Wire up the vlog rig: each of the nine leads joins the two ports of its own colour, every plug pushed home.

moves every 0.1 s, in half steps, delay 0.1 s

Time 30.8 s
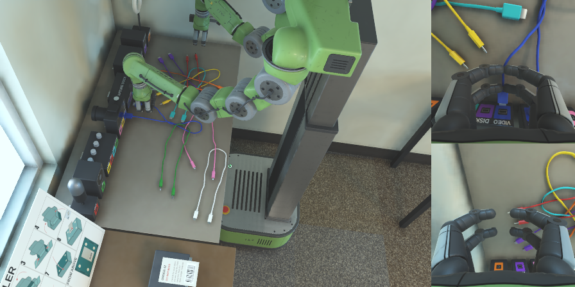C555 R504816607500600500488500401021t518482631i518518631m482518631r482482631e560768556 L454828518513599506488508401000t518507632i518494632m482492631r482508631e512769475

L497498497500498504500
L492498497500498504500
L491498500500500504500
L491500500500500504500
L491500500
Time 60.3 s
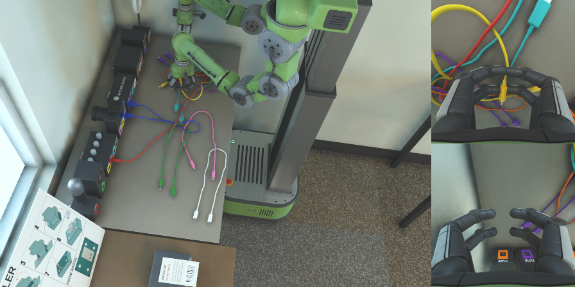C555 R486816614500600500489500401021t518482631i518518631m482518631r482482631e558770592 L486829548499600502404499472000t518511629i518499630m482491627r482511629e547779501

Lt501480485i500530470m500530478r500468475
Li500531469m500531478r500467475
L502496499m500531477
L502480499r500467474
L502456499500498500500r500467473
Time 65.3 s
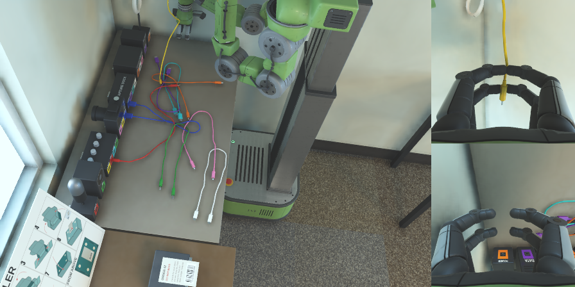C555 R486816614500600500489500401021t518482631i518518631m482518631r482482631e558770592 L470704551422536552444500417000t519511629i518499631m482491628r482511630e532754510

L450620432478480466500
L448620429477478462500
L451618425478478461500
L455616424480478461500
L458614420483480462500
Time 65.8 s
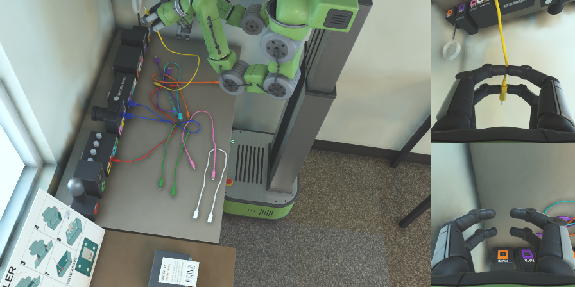C555 R486816614500600500489500401021t518482631i518518631m482518631r482482631e558770592 L457736533432567529460498409000t519511629i518499631m482491628r482511630e535760501

L461614419485480461500
L464614415487480462500
L465610413487480462500
L467604405488482464500
L468600398491484465500
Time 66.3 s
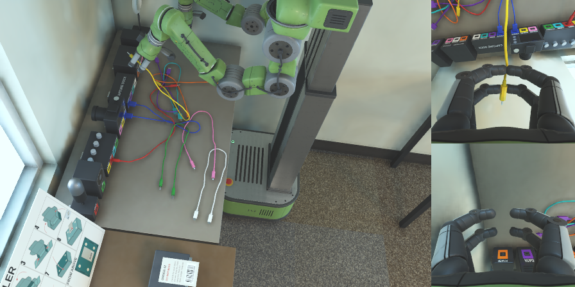C555 R486816614500600500489500401021t518482631i518518631m482518631r482482631e558770592 L446769509459591508476498403000t519511629i518499631m482491628r482511630e531761494

L472590388495490465500i500531468
L477584379500494465500
L481580375505496467500
L487580372508496468500
L494578374511496471500
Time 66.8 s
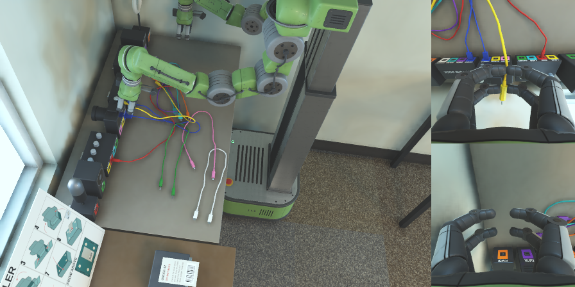C555 R486816614500600500489500401021t518482631i518518631m482518631r482482631e558770592 L441792478489599508482506402000t519510629i518499631m482491628r482511630e519758482

L500578373513494475500
L507580374513494481500
L513586378514494487500
L514596395512496492500
L514602419510496498500
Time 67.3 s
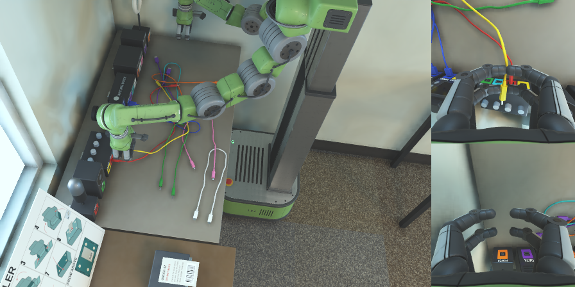C555 R486816614500600500489500401021t518482631i518518631m482518631r482482631e558770592 L443814447506598521489521403000t519510629i518499631m482491628r482511630e510756465

L509586452507496501500
L506560480505498502500
L500530496
hold
hold
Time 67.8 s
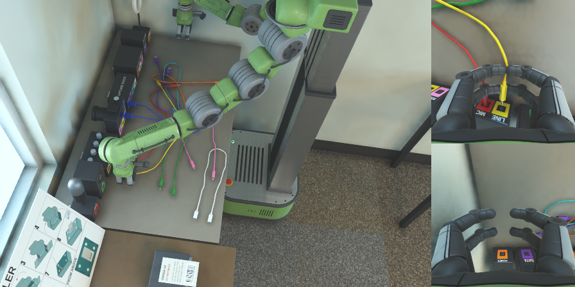C555 R486816614500600500489500401021t518482631i518518631m482518631r482482631e558770592 L444828440506596526490526404000t519510629i518499631m482491628r482511630e508756460

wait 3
L501498502
hold
L502496504
hold
L501498502
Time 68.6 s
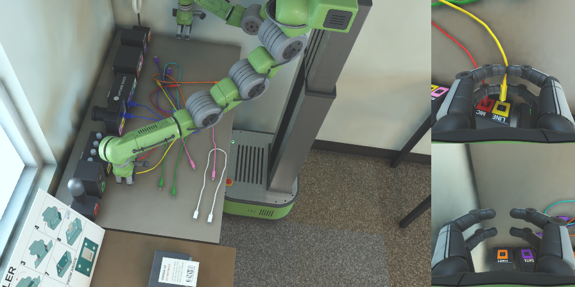C555 R486816614500600500489500401021t518482631i518518631m482518631r482482631e558770592 L444828441506597525490526404000t519511629i518499631m482491628r482511630e508756460

hold
L499498503500498496500
L497498503499498487500
L493496503497498484500
L492496506497498484500
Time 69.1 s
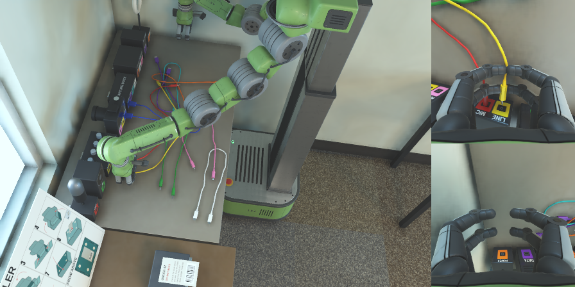C555 R486816614500600500489500401021t518482631i518518631m482518631r482482631e558770592 L443828441511596525493526404000t519511629i518499631m482491628r482511630e503751459

L492496506498496486500
L494494505497498488500e453446488
L493494503499498492500e462450493
Re498496501 L494496505e475462494
L495494504e486472498
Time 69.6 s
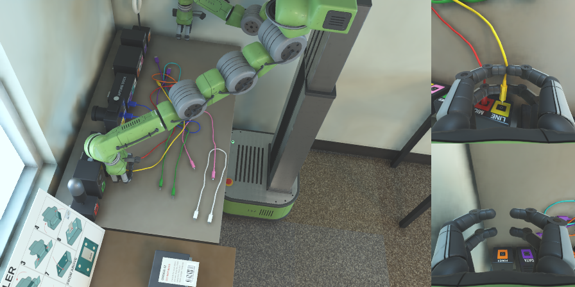C555 R486816614500600500489500401021t518482631i518518631m482518631r482482631e558771592 L441828442520595524498525403000t519511629i518499631m482491628r482511630e493739456

L500494504e496484502
Le501494502
hold
hold
hold
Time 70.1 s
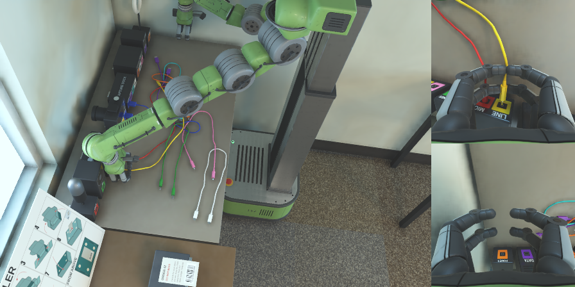C555 R486816614500600500489500401021t518482631i518518631m482518631r482482631e558770592 L440828442520595524498525403000t519510629i518499631m482491628r482511630e492737456

hold
L503498501500500504500
L504498500501500506500e520524504
L505498502e517526503
L502496504499500503500e505514502
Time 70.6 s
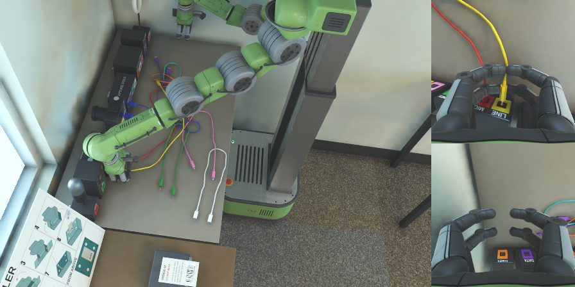C555 R486816614500600500489500401021t518482631i518518631m482518631r482482631e558770592 L440828442518595524497525403000t519510629i518499631m482491628r482511630e494739457

L493498503
L491498504
L489494505
L494492505e494498501
L494490505501500502500
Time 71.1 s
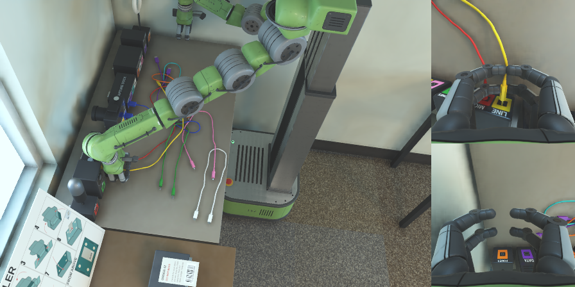C555 R486816614500600500489500401021t518482631i518518631m482518631r482482631e558769592 L438828442518596524497525403000t519510629i518499631m482491628r482511630e493738457

hold
hold
hold
L495492502
hold
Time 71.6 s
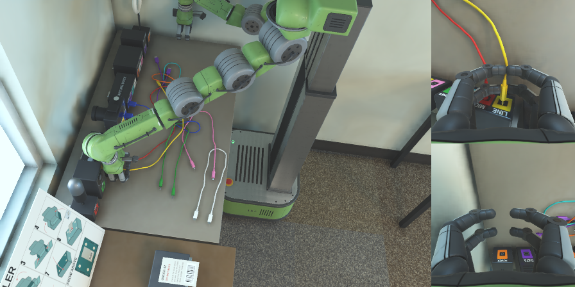C555 R486816614500600500489500401021t518482631i518518631m482518631r482482631e558770592 L438828443517595524497525403000t519510629i518499631m482492628r482511630e493739457

hold
hold
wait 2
L500492500e514530507
L511492500e532564512
L528494494495502504500
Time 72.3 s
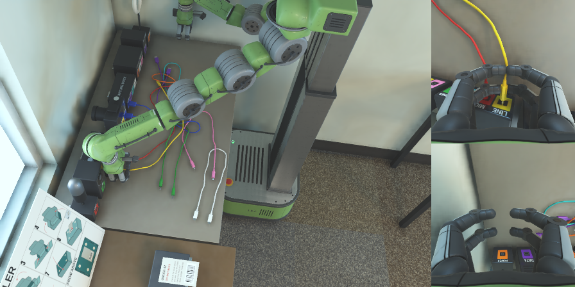C555 R486816614500600500489500401021t518482631i518518631m482518631r482482631e558770592 L438828443517596524497525403000t519510629i518499631m482492628r482511630e496745458

L544498487488502508500
L548504476478502514500
L540508467469502523500
L525518467470502522500
L511526475477502517500
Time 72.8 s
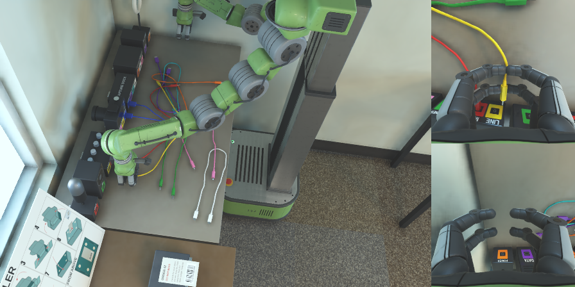C555 R486816614500600500489500401021t518482631i518518631m482518631r482482631e558770592 L447830435503600505493506400000t519510629i518499631m482492628r482511630e515768465

L501524488486502508500
L501518497
hold
hold
hold
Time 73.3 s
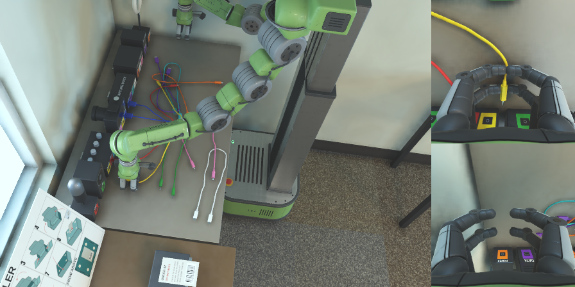C555 R486816614500600500489500401021t518482631i518518631m482518631r482482631e558770592 L446834433499600499492499400000t519510629i518499631m482492628r482511630e517771467

L503498501
hold
Lt499482487i500528471m500528479r500469475
L503500501t499491494i500513486m500515491r500482488
Lt499503500i500492497m500497500r500500498
Lt500508502i500484499m500491502r500507500
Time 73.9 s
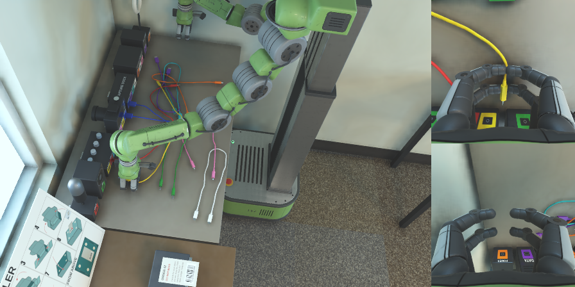C555 R486816614500600500489500401021t518482631i518518631m482518631r482482631e558770592 L447834433500600499492499400000t518510629i518497631m482491629r482511631e517771467

Lt500510503i500483500m500490502r500508500
Lt500507502i500488501m500491502r500507500
Lt500502500i500496500m500496500r500503500
Lt500499500m500499500r500499500
Li500501500m500502500r500499500
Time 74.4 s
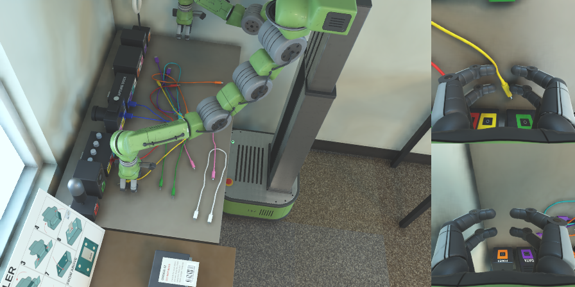C555 R486816614500600500489500401021t518482631i518518631m482518631r482482631e558770592 L447834433499600499492499400022t518519631i518481630m482480631r482519630e517771467

hold
Lm500501500
L501500502
hold
hold
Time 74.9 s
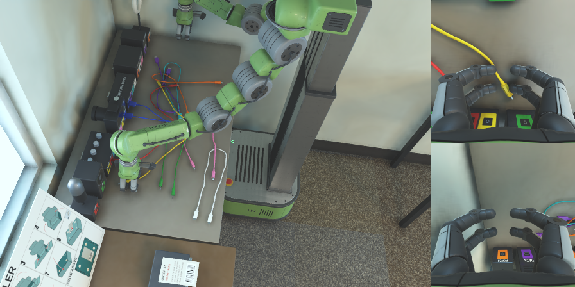C555 R486816614500600500489500401021t518482631i518518631m482518631r482482631e558770592 L447834434499600499492499400020t518518631i518482630m482482631r482518631e517771467

L503500501i500500501
hold
hold
hold
L501502502500490500500t500496500i500503501m500504500r500496500
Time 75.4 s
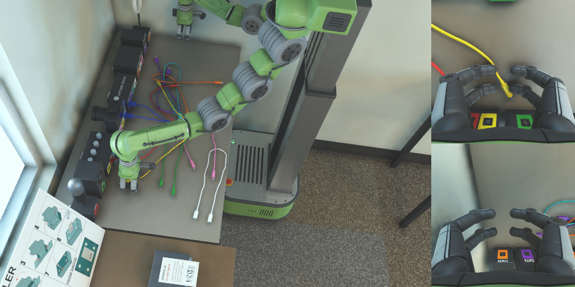C555 R486816614500600500489500401021t518482631i518518631m482518631r482482631e558770592 L447834434499600499492499400020t518518631i518482630m482482631r482518631e517771467

L499504503500482500500t500495500i500504501m500505500r500495500
L497504503500478500500i500504501m500505500r500495500
L497504503500480500500t500497500i500504501m500505500r500495500
L497504503500486500500t500497500i500504501m500505500r500495500
L498502501t500497500i500503502m500505500r500499500
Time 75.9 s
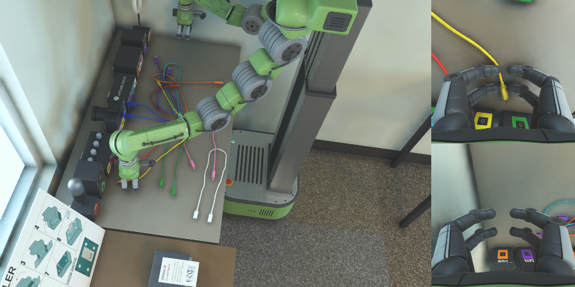C555 R486816614500600500489500401021t518482631i518518631m482518631r482482631e558770592 L446835434500600500507500400008t518513631i518488629m482488631r482513631e516770467

Lt500496500i500503502m500500499r500501500
Lt500496500i500503502
Lt500496499i500499501m500499499
Lt500496500r500499499
Lt500496500
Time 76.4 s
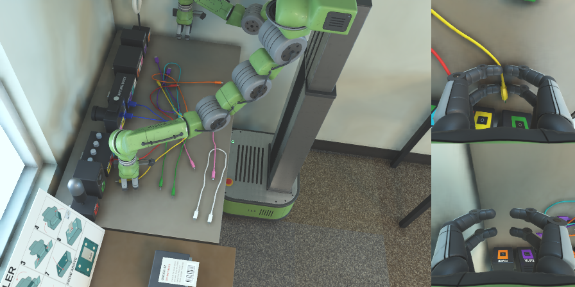C555 R486816614500600500489500401021t518482631i518518631m482518631r482482631e558770592 L446835435500600500508500400000t518507630i518491629m482488630r482514631e516770467

L502502499t500496500
Lt500496500i500498502
Lt500500499i500499502m500501500r500499500
Lt500495496i500508497m500510495r500490495
Lt500488490i500519489m500521487r500479487
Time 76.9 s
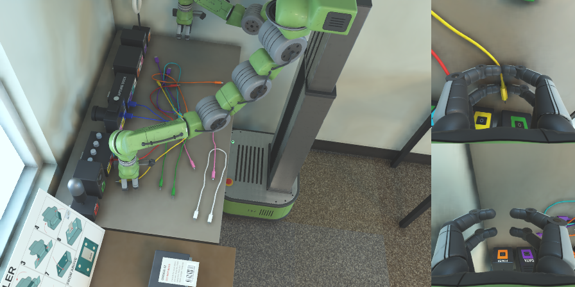C555 R486816614500600500489500401021t518482631i518518631m482518631r482482631e558770592 L446835434500600500508500400000t518503631i518490629m482488630r482514631e516770467

L502496499t500481483i500528478m500529476r500470476
L502488499t500480482i500529476m500530475r500469474
L500476500r500470475
L501468502r500470475
L503470501t500480481i500529475
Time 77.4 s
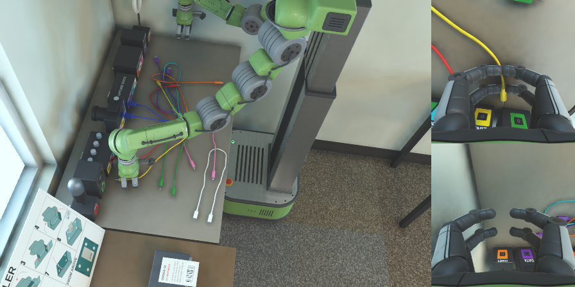C555 R486816614500600500489500401021t518482631i518518631m482518631r482482631e558770592 L446831434500600500508500400000t518502630i518492629m482490629r482511629e516770467

L503480501
L503488501
hold
hold
hold
hold
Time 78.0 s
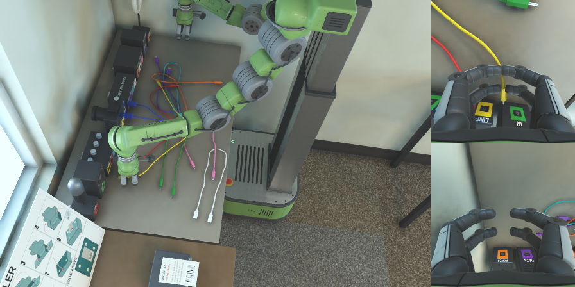C555 R486816614500600500489500401021t518482631i518518631m482518631r482482631e558770592 L446829434500600500508500400000t518502630i518492629m482490629r482511629e516770467

L501490502
L503478503501502502500
L512462508507506501500
L526452519515512500500
L549458537529520496500
L566474549538528492500t500481483
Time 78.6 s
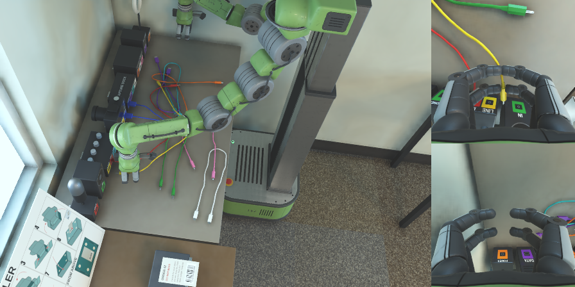C555 R486816614500600500489500401021t518482631i518518631m482518631r482482631e558770592 L449821437500600507502507400000t518501629i518492629m482490629r482511629e519770466

L557490545532522494500
L537496529518512496500
L517500514507504497500
L507500506504502498500
hold
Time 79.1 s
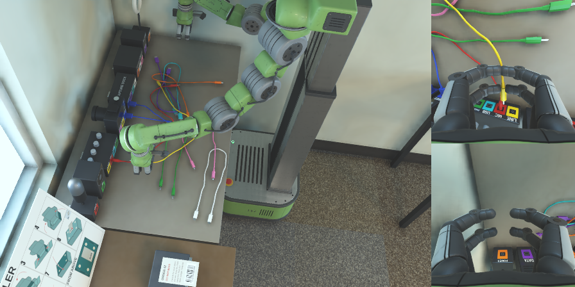C555 R486816614500600500489500401021t518482631i518518631m482518631r482482631e558770592 L459819445505597524490525404000t518501629i518492629m482490629r482511629e523770466

hold
hold
hold
hold
L504498500
hold
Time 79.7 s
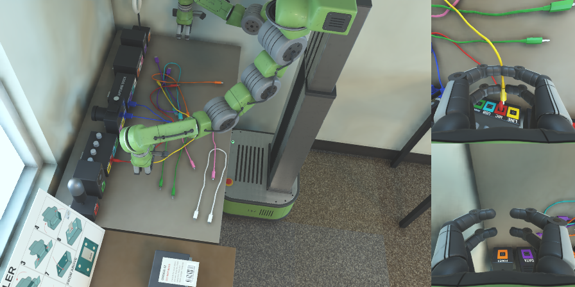C555 R486816614500600500489500401021t518482631i518518631m482518631r482482631e558770592 L460819445506597525490525404000t518501629i518492629m482490629r482511629e523770466

hold
hold
B501501500
B507505500
B516512499
L497502499 B522517499
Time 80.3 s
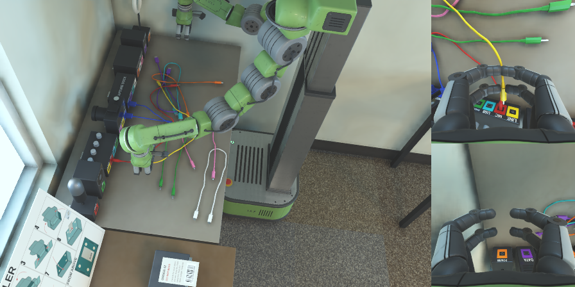C555 R484816613500600500489500401021t518482631i518518631m482518631r482482631e555770590 L458818444505597525490525404000t518501629i518492629m482490629r482511629e520770465

B518514499
hold
hold
hold
hold
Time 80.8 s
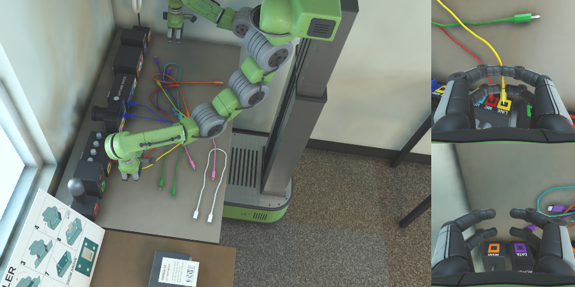C555 R478816609500600500489500401021t518482631i518518631m482518631r482482631e551770587 L452819441506597525490525404000t518501629i518492629m482490629r482511629e516770462

hold
hold
hold
hold
hold
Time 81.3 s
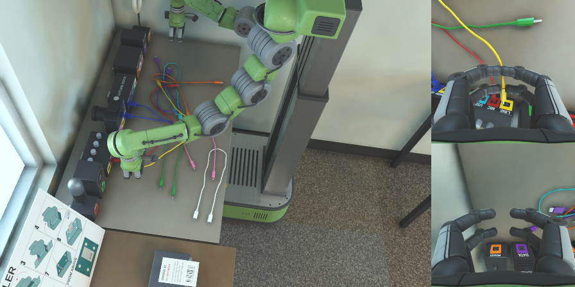C555 R478816609500600500489500401021t518482631i518518631m482518631r482482631e550770587 L451820441506597525490526404000t518501629i518492629m482490629r482511629e515770462

hold
hold
L492498501
L483500501
L472506501
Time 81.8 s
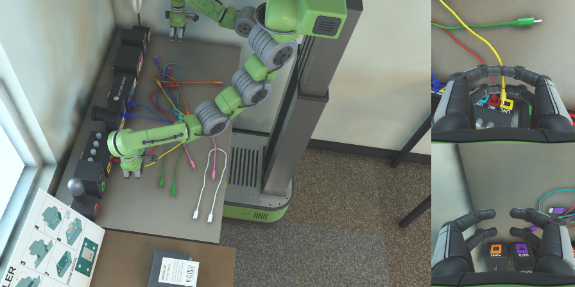C555 R478816609500600500489500401021t518482631i518518631m482518631r482482631e550770587 L450819441506597525490525404000t518501629i518492629m482490629r482511629e514770461

L467514504500498500500
L473528503
L486538502
L496534502
L500522500
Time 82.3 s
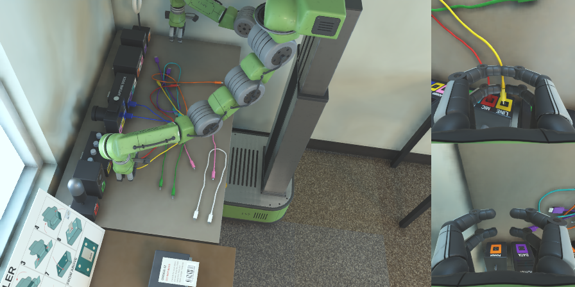C555 R478816609500600500489500401021t518482631i518518631m482518631r482482631e550770587 L444827441506597525491526404000t518501629i518492629m482490629r482511629e510769460

L502510499
L503504501500500500500
hold
hold
hold
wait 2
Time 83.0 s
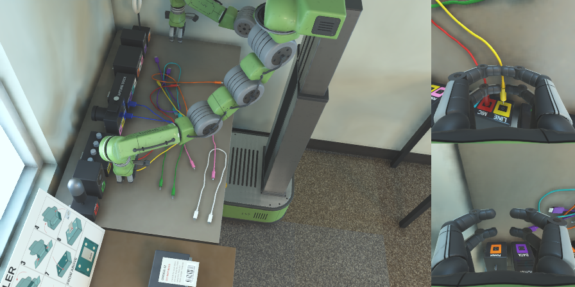C555 R478816609500600500489500401021t518482631i518518631m482518631r482482631e550770587 L444828441506597525491526404000t518501629i518492629m482490629r482511629e509770460

hold
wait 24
L497498499500504496500
L493496499500508491500
L489496500500508491500
L490496502499506494500
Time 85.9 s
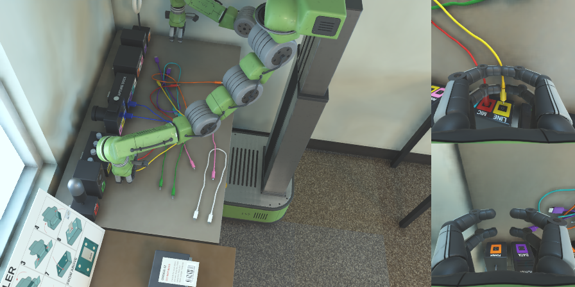C555 R478816609500600500489500401021t518482631i518518631m482518631r482482631e550770587 L443828441509596525489526404000t518501629i518492629m482490629r482511629e507767459

L490496502498504496500
L487496501
L488498503
L488498503
L488498503
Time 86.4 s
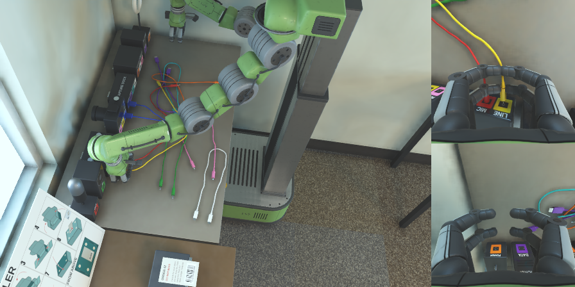C555 R478816609500600500489500401021t518482631i518518631m482518631r482482631e550770587 L440828441514596524487526404000t518501629i518492629m482490629r482511629e501763458

L488496503
hold
L498496501
hold
hold
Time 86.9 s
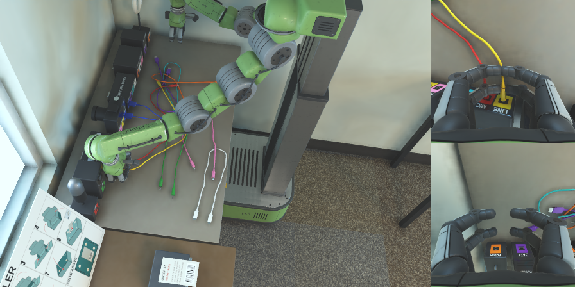C555 R478816609500600500489500401021t518482631i518518631m482518631r482482631e550770587 L438828441514596524487526404000t518501629i518492629m482490629r482511629e500762458

hold
hold
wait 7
L496496502
L493496503
L488496503
